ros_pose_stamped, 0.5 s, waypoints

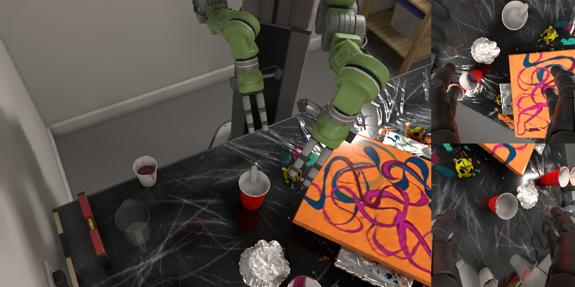R 436 72 280, 38 34 -86, 84 26 48, 126, tips 18 -74 147, 18 74 147, -18 74 147, -18 -74 147. L 587 245 376, 7 -14 -99, -95 29 -11, 126, tips 18 74 147, 18 -74 147, -18 -74 147, -18 74 147. Camera 1188 201 1152, -58 -19 -79, -32 95 1
right_pose: {position: {x: 0.4359, y: 0.0718, z: 0.2803}, orientation: {x: 0.550, y: 0.792, z: 0.258, w: 0.063}}
right_gripper: {position: 0.1261}
right_thumb: {thumb_x: 0.0184, thumb_y: -0.0740, thumb_z: 0.1466}
right_index: {index_x: 0.0184, index_y: 0.0739, index_z: 0.1466}
right_middle: {middle_x: -0.0184, middle_y: 0.0739, middle_z: 0.1466}
right_ring: {ring_x: -0.0184, ring_y: -0.0738, ring_z: 0.1467}
left_pose: {position: {x: 0.5865, y: 0.2448, z: 0.3758}, orientation: {x: 0.591, y: -0.802, z: 0.079, w: 0.013}}
left_gripper: {position: 0.1261}
left_thumb: {thumb_x: 0.0184, thumb_y: 0.0740, thumb_z: 0.1466}
left_index: {index_x: 0.0184, index_y: -0.0741, index_z: 0.1465}
left_middle: {middle_x: -0.0184, middle_y: -0.0741, middle_z: 0.1465}
left_ring: {ring_x: -0.0184, ring_y: 0.0741, ring_z: 0.1465}

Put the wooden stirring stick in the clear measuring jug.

right_pose: {position: {x: 0.4418, y: 0.0769, z: 0.2575}, orientation: {x: 0.551, y: 0.792, z: 0.258, w: 0.063}}
right_gripper: {position: 0.1135}
right_thumb: {thumb_x: 0.0184, thumb_y: -0.0620, thumb_z: 0.1466}
right_index: {index_x: 0.0184, index_y: 0.0619, index_z: 0.1466}
right_middle: {middle_x: -0.0184, middle_y: 0.0619, middle_z: 0.1466}
right_ring: {ring_x: -0.0184, ring_y: -0.0619, ring_z: 0.1467}
left_pose: {position: {x: 0.5868, y: 0.2446, z: 0.3763}, orientation: {x: 0.591, y: -0.802, z: 0.079, w: 0.013}}
